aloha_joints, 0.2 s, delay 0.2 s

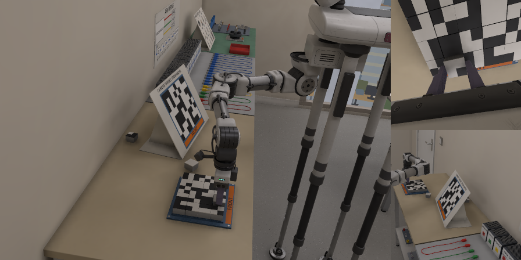R joints -24 91 -94 78 92 -86 102, 514 536 64, 0 0 -100, 0 -100 0, 40. Torso joints 679. Base. Camera 515 1516 818, 9 -88 -47, -99 -14 7
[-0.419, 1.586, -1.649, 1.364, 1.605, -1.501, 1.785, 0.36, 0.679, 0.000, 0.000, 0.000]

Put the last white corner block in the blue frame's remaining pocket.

[-0.421, 1.567, -1.658, 1.355, 1.589, -1.489, 1.780, 0.50, 0.679, 0.000, 0.000, 0.000]
